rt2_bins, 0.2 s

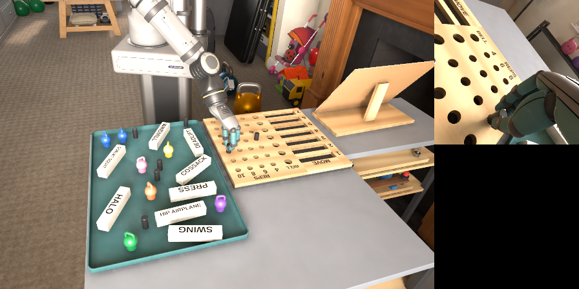R 447 305 43, 1 4 -100, 81 59 3, 6, tips 11 29 105, 18 48 106, 3 47 104. Base. Camera 1133 298 548, -80 -3 -60, -7 100 5

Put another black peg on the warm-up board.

0 129 128 126 128 128 128 255 129 127 129 128 129 128 128 128 128 128 128 128
